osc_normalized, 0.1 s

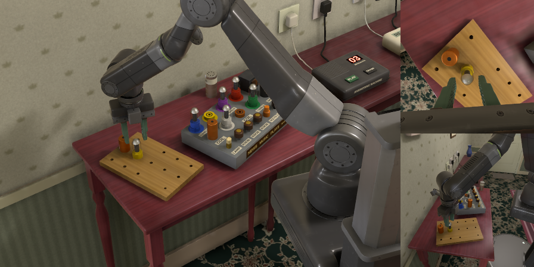R 446 412 886, 0 0 -100, -2 -100 0, 38. Camera -954 607 2025, 75 -20 -63, -28 -96 -3

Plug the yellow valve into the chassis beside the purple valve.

[0.004, 0.003, -0.081, 0.000, 0.000, 0.000, 0.31]
